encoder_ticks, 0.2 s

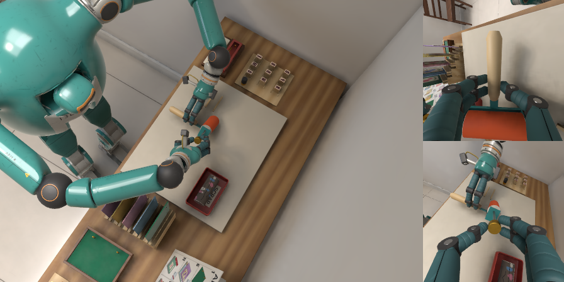R joints 86 16 -57 60 109 -68 12, 481 185 179, -21 69 -69, 80 53 28, 18, tips 0 -18 145, 12 17 146, -12 17 146. L joints 16 75 -19 111 112 -54 -61, 389 255 76, 19 -71 -68, -15 66 -74, 15, tips 0 17 145, 12 -15 146, -12 -14 146. Torso joints 482. Base. Camera 740 -150 1412, -17 28 -94, 72 69 7
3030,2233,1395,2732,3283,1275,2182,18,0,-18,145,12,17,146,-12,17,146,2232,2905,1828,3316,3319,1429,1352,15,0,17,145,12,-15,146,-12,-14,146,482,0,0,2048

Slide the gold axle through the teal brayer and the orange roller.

3031,2233,1395,2732,3283,1274,2182,0,0,6,134,12,-2,138,-12,-1,139,2230,2905,1829,3318,3320,1430,1350,1,0,-12,130,12,7,136,-12,6,137,483,0,0,2048
